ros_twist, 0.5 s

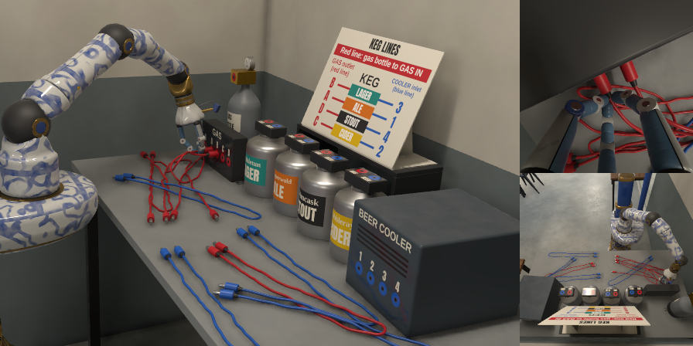R 624 272 825, 24 -17 -96, -80 -59 -9, 3, tips 0 -4 147, 12 10 147, -6 6 146. Base. Camera -203 -1610 1478, 46 82 -33, 88 -47 6

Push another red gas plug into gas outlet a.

twist: {linear: {x: 0.017, y: 0.001, z: -0.001}, angular: {x: 0.00, y: 0.00, z: 0.00}}
gripper: {position: 0.000}
thumb: {thumb_x: 0.000, thumb_y: 0.000, thumb_z: 0.000}
index: {index_x: 0.000, index_y: 0.000, index_z: 0.000}
middle: {middle_x: 0.000, middle_y: 0.000, middle_z: 0.000}
cmd_vel: {linear: {x: 0.000, y: 0.000}, angular: {z: 0.002}}
